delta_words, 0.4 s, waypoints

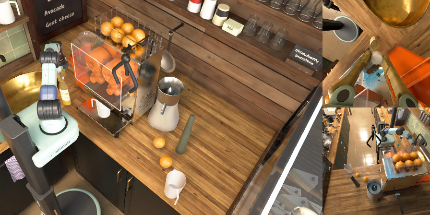R -411 1125 1122, -3 100 8, 15 -7 99, 25. Camera 2264, 10 76 65, 99 -13 0

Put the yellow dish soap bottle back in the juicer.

R down 8 open 21
